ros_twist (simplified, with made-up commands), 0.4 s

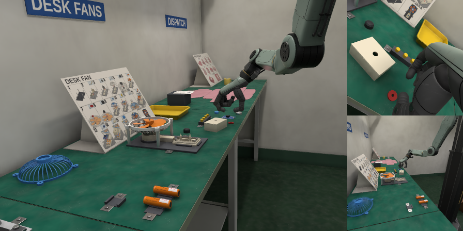R 410 -426 849, 0 0 -100, 100 1 0, 19, tips 22 30 128, 23 83 130, 8 52 90, -13 48 79. Base. Camera 180 750 1156, 38 -89 -25, -92 -38 -6

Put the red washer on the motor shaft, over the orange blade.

twist: {linear: {x: -0.011, y: -0.001, z: -0.063}, angular: {x: 0.00, y: 0.00, z: 0.00}}
gripper: {position: 0.019}
thumb: {thumb_x: 0.000, thumb_y: 0.000, thumb_z: 0.000}
index: {index_x: 0.000, index_y: 0.000, index_z: 0.000}
middle: {middle_x: 0.000, middle_y: 0.000, middle_z: 0.000}
ring: {ring_x: 0.000, ring_y: 0.000, ring_z: 0.000}
cmd_vel: {linear: {x: 0.000, y: 0.000}, angular: {z: 0.000}}
